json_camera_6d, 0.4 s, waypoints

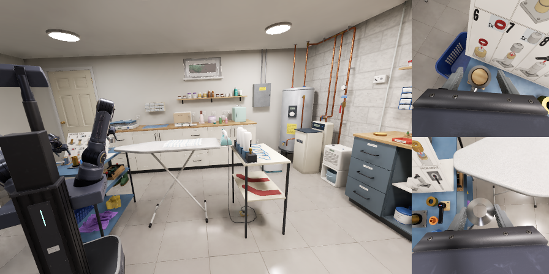R -843 15 1444, -1 72 70, 99 -7 9, 57. L -1337 164 1511, -18 67 72, 93 -13 35, 73. Base. Camera 543, -5 -97 -23
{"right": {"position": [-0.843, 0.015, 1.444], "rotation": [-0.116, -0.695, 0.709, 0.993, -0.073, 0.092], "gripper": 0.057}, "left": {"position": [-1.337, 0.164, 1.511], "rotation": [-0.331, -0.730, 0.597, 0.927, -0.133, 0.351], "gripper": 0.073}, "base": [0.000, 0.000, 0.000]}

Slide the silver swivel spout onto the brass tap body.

{"right": {"position": [-0.843, 0.015, 1.444], "rotation": [-0.117, -0.695, 0.710, 0.993, -0.073, 0.092], "gripper": 0.052}, "left": {"position": [-1.334, 0.216, 1.524], "rotation": [-0.331, -0.730, 0.598, 0.927, -0.133, 0.351], "gripper": 0.073}, "base": [0.000, 0.000, 0.000]}
